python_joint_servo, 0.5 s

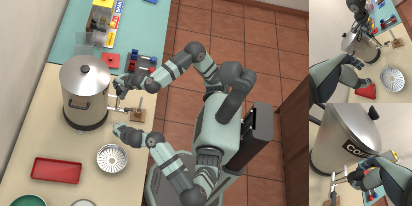R joints 148 -4 47 91 69 -27 28, 521 -81 263, 0 0 -100, 78 -63 0, 30, tips 12 18 105, 20 60 105, 6 62 106, -8 33 55. L joints 162 47 50 108 50 -37 -62, 448 186 341, 0 0 -100, -70 71 -1, 36, tips 13 -15 105, 20 -63 105, 5 -64 105, -9 -34 56. Torso joints 644. Base. Camera 391 804 1612, -3 -54 -84, -97 -19 15
right.servo_j([2.585, -0.073, 0.826, 1.595, 1.208, -0.464, 0.485])
right.gripper.move(0.030)
right.move_thumb(0.012, 0.018, 0.105)
right.move_index(0.020, 0.060, 0.105)
right.move_middle(0.006, 0.062, 0.106)
right.move_ring(-0.008, 0.033, 0.055)
left.servo_j([2.821, 0.829, 0.867, 1.887, 0.869, -0.652, -1.080])
left.gripper.move(0.036)
left.move_thumb(0.013, -0.015, 0.105)
left.move_index(0.020, -0.063, 0.105)
left.move_middle(0.005, -0.064, 0.105)
left.move_ring(-0.009, -0.034, 0.056)
torso.move(0.644)
base.move(0.000, 0.000, 0.000)

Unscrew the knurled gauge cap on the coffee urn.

right.servo_j([2.617, 0.094, 0.857, 1.753, 1.050, -0.309, 0.252])
right.gripper.move(0.010)
right.move_thumb(0.017, 0.052, 0.090)
right.move_index(0.018, 0.043, 0.100)
right.move_middle(0.004, 0.044, 0.098)
right.move_ring(-0.008, 0.034, 0.052)
left.servo_j([2.822, 0.828, 0.868, 1.887, 0.870, -0.652, -1.079])
left.move_ring(-0.009, -0.034, 0.055)
